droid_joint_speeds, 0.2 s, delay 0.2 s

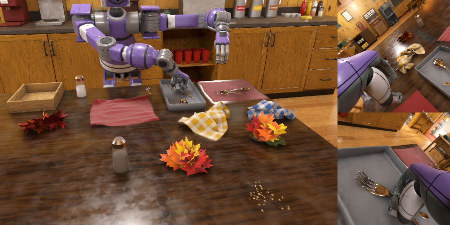R joints 107 -21 -86 48 101 -62 -55, 428 293 755, 1 1 -100, -43 90 0, 0, tips 18 37 106, 19 53 108, 7 44 63, -10 42 56. L joints 123 95 -80 100 101 -52 -12, 504 461 932, 17 -5 -98, -95 24 -18, 31, tips 15 -24 124, 21 -70 125, 4 -70 126, -13 -71 122. Torso joints 293. Base. Camera 1669 21 1258, -89 15 -44, 17 99 0

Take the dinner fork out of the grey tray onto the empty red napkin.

[0.02, 0.01, 0.01, 0.03, 0.00, -0.02, 0.03, 1.00, 0.000, 0.000, 0.000, 0.000, 0.000, 0.000, 0.000, 0.000, 0.000, 0.000, 0.000, 0.000, 0.00, 0.00, 0.00, 0.00, 0.00, 0.00, 0.00, 0.67, 0.000, 0.000, 0.000, 0.000, 0.000, 0.000, 0.000, 0.000, 0.000, 0.000, 0.000, 0.000, 0.000, 0.000, 0.000, 0.00]
